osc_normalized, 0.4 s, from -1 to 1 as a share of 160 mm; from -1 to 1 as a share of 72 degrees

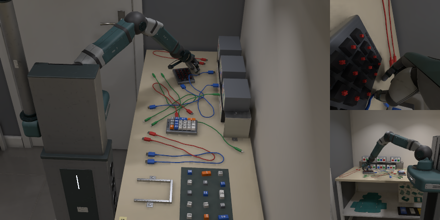R 604 -499 14, -3 -59 -81, 100 -6 0, 14, tips 14 27 124, 15 69 125, 7 44 72. Base. Camera -1318 -422 1184, 80 4 -60, 5 -100 0

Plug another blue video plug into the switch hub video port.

[-0.002, -0.002, 0.017, 0.000, 0.000, 0.000, 0.51, 0.009, -0.019, 0.004, 0.003, -0.008, 0.000, 0.000, -0.001, 0.018, 0.000, 0.000, 0.000]
